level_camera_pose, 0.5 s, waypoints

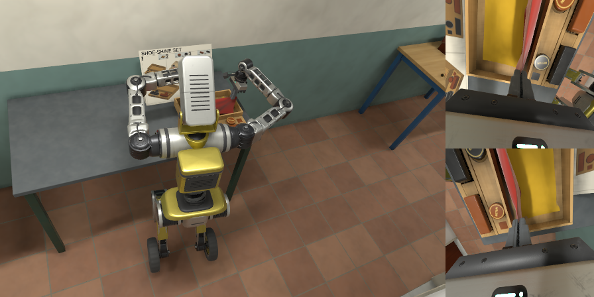R 259 1188 1338, -13 99 -6, -39 0 92, 2. L 64 1188 1252, 13 99 5, 40 0 -92, 2. Base. Camera 1337, 13 77 62, 99 -17 0
R565797584487599494461500592002 L516797563513599505540500408002 B500500500

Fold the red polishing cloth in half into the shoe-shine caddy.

R560807596487599494461500592001 L511807575513599505540500408000
